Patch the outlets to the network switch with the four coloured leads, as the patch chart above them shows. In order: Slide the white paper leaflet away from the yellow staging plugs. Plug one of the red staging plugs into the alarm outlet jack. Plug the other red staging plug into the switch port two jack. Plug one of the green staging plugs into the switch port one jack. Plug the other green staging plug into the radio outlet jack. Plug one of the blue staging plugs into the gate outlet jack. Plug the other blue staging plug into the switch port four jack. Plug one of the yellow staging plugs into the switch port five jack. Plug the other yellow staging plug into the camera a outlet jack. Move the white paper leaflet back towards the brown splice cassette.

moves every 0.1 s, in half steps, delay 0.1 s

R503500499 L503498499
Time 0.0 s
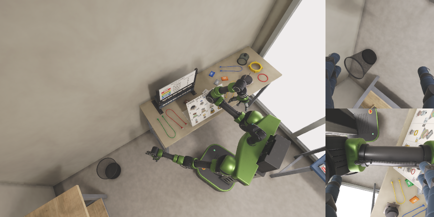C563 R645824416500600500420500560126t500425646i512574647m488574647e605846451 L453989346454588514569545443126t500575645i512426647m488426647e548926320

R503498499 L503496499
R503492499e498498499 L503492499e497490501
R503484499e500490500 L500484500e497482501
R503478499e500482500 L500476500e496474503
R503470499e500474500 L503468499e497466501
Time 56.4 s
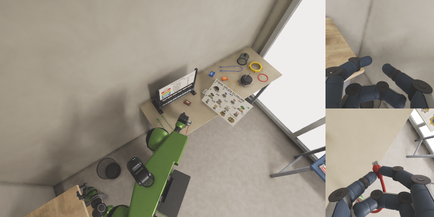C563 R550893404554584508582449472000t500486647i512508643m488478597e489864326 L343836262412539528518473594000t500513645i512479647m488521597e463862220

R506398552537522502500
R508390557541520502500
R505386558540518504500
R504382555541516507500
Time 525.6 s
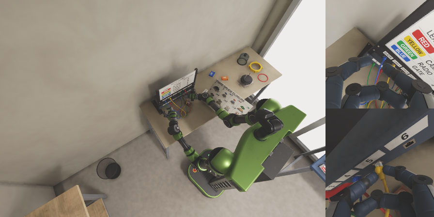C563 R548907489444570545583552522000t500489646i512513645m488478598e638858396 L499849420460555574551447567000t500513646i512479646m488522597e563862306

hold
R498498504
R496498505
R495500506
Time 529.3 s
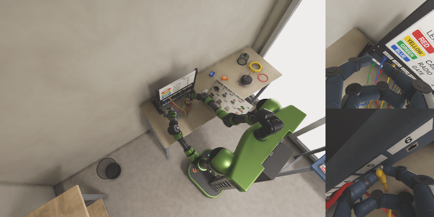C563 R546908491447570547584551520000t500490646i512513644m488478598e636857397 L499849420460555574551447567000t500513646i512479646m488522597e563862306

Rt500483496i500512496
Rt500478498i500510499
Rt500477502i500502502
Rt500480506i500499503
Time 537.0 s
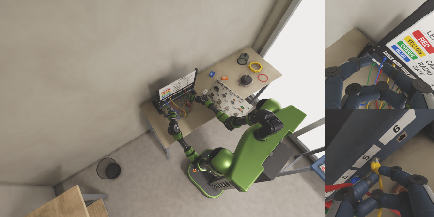C563 R548908487452570553586551510000t500492647i512506645m488479598e639860390 L499849420460555574551446567000t500513646i512479646m488522597e563862306

Rt500499494
Rt500504496
Rt500510499
hold
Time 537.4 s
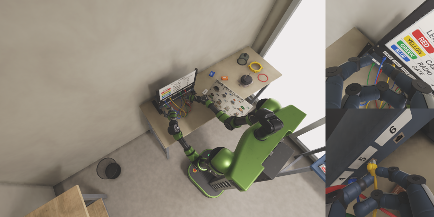C563 R549909488453570553586550509000t500485643i512502642m488478598e639860390 L499849421460555574551447567000t500513646i512479646m488522597e563862306

hold
Rt500499500i500505502
R496494503i500522505
Ri500523505
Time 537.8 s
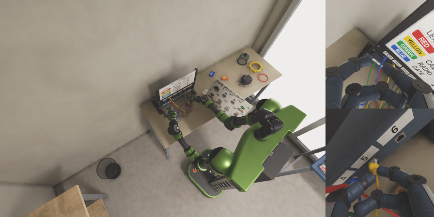C563 R549908487453570553586551510000t500488644i512504643m488478598e639860390 L499849420460555574551447567000t500513646i512479646m488522597e563862306

Ri500523504
Ri500503500
Rt500499500i500493499
Ri500489498
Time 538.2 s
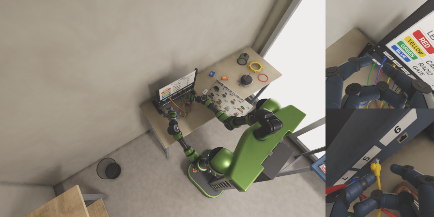C563 R548908488452570553586551510000t500487644i512527648m488478598e639860390 L499850420460555574551447567000t500513646i512479646m488522597e563862306

Ri500491499
Ri500495499
hold
hold
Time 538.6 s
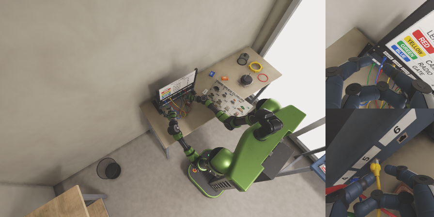C563 R548908488452570553586551510000t500486644i512515646m488478598e639860390 L499850420460555574551447567000t500513646i512479646m488522597e563862306

R497494501
R496492500
R494492504
R497494505
R501498507
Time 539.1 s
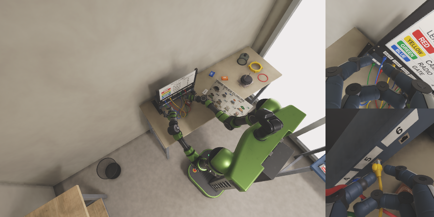C563 R548907488452570553586551510000t500486644i512515646m488478598e639859391 L499850420460555574551447567000t500513646i512479646m488522597e563862306

R504500506
R505500504
R505500504500502500500
hold
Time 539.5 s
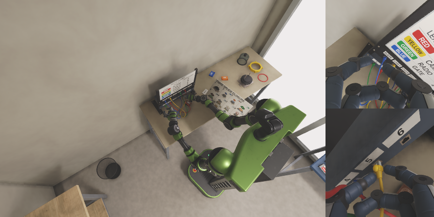C563 R547907488452570553586551510000t500486644i512515646m488478598e638859391 L499849420460555574551446567000t500513646i512479646m488522597e563862306

hold
R505500504
R505502504
R505502507
R505504507
hold
R505502507
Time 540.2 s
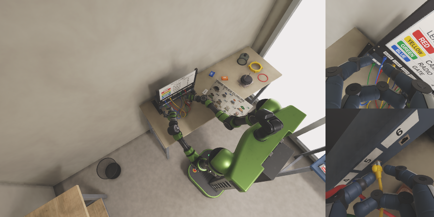C563 R548907488452570553586551510000t500485644i512515646m488478598e638859391 L499849420460555574551446567000t500513646i512479646m488522597e563862306

hold
hold
R506502505
R508502506
R511502505
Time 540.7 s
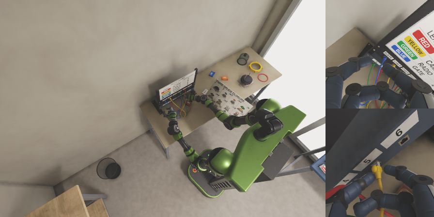C563 R548908489452570553586551510000t500483644i512515646m488478598e638859392 L499850420461555574551446567000t500513646i512479646m488522597e563862306

R510502503
hold
hold
hold
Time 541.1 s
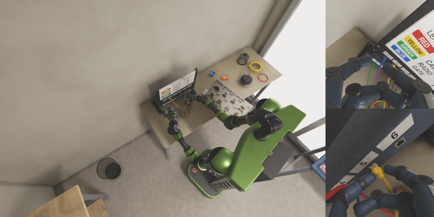C563 R549908489453570554586551510000t500485644i512515646m488478598e639859392 L499850420461555574551447567000t500513646i512479646m488522597e563862306

hold
hold
hold
hold
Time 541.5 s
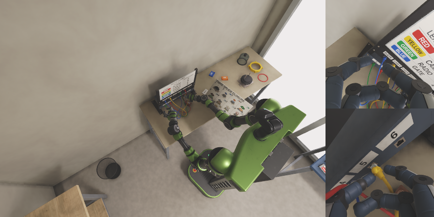C563 R549908489453570554586551510000t500485644i512515646m488478598e639859392 L499850420461555574551447567000t500513646i512479646m488522597e563862306

hold
hold
R502498501504498497500
R502498501505496494500
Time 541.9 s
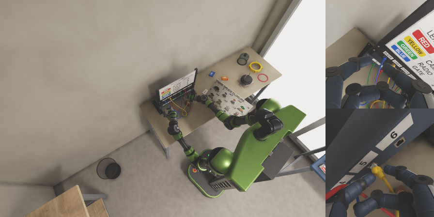C563 R549908489453570554586551510000t500485644i512515646m488478598e639859391 L499850420460555574551447567000t500513646i512479646m488522597e563862306

R502498501509492491500
R502498501511490487500
R502498501513486486500
R502498501514486485500
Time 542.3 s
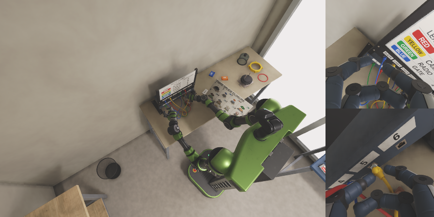C563 R549908490454570555588546515000t500485644i512515646m488478598e639859392 L499850420460555574551447567000t500513646i512479646m488522597e563862306

R502498501514486485500
R502498501514486485500
R500498500511488486500
R500498500510490489500
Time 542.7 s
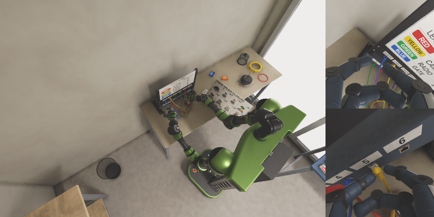C563 R549908490456569557590536527000t500485644i512515646m488478598e638859393 L499850420460555574551447567000t500513646i512479646m488522597e563862306

R500498500506494492500
hold
hold
hold
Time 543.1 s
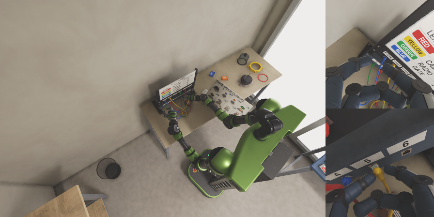C563 R549908490457569558590529532000t500485644i512515646m488478598e638859393 L499850420460555574551447567000t500513646i512479646m488522597e563862306

Rt500498502i500491500
Ri500476488
Rt500509502i500477488
Rt500518500i500477486
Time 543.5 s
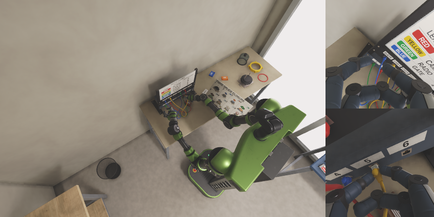C563 R549908490457569558590529532000t500481646i512505644m488478598e638859393 L499850420460555574551447567000t500513646i512479646m488522597e563862306

Ri500476484
Rt500526494
Rt500533486
Rt500535481
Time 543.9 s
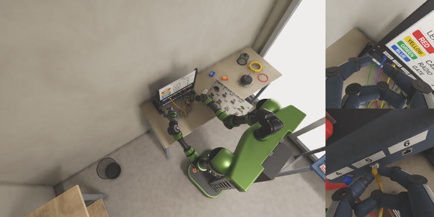C563 R549908490456569558590529533000t500484651i512506644m488478598e638859393 L499849420460555574551446567000t500513646i512479646m488522597e563862306

Rt500531483
hold
R505500503
hold
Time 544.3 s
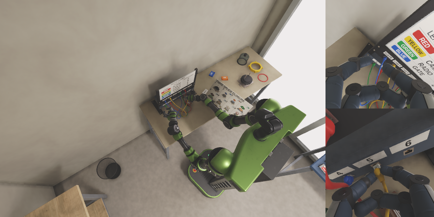C563 R549908490456569558590529533000t500488649i512509644m488478598e638859393 L499850420460555574551446567000t500513646i512479646m488522597e563862306

hold
R505500503497500505500
R505498503496500509500
R504498502492500512500
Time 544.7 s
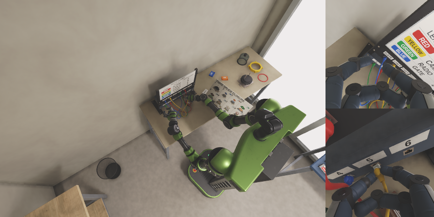C563 R549908490455569557589531533000t500488649i512509644m488478598e638859393 L499850420461555574551446567000t500513646i512479646m488522597e563862306

R504498502492500512500
hold
R502498501497500505500
hold
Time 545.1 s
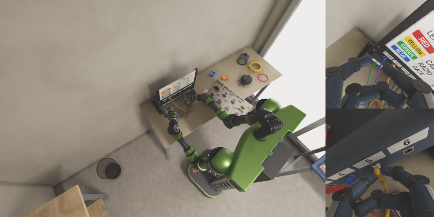C563 R549908490451568554587537532000t500488648i512509644m488478598e638858394 L499850420461555574551447567000t500513646i512479646m488522597e563862306

hold
R502498501500502500500
hold
hold
R502498501500500500500
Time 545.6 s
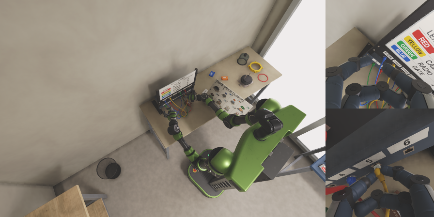C563 R549908490450568554587538532000t500488648i512510645m488478598e638858394 L499850420461555574551447567000t500513646i512479646m488522597e563862306

hold
R500498500500506500500
R496498500500514500500
R494498499500520500500
R494498499500520500500
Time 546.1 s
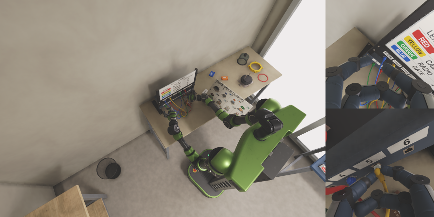C563 R548908490452568555588538529000t500488648i512510645m488478598e638859393 L499850420460555574551447567000t500513646i512479646m488522597e563862306

R495498502500514500500
R496500505500508500500
hold
R498500504
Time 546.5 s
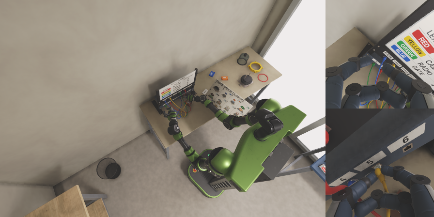C563 R548908490457568559590538521000t500489648i512510645m488478598e637859392 L499849420460555574551447567000t500513646i512479646m488522597e563862306

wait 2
R497500505
hold
R497500507
R496500509
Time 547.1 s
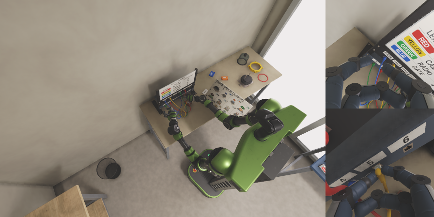C563 R547908490458568559590538520000t500489648i512511644m488478598e637859392 L499849420460555574551447567000t500513646i512479646m488522597e563862306

R493500510
R493502510
hold
hold
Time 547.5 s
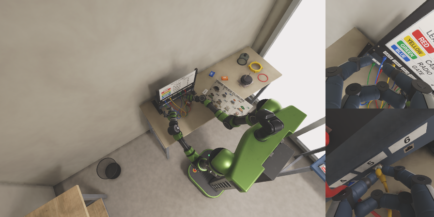C563 R547908490458568559590538520000t500490647i512511644m488478598e637859393 L499849420460555574551446567000t500513646i512479646m488522597e563862306

hold
R495500511
R494502513
R493502514
R491502514
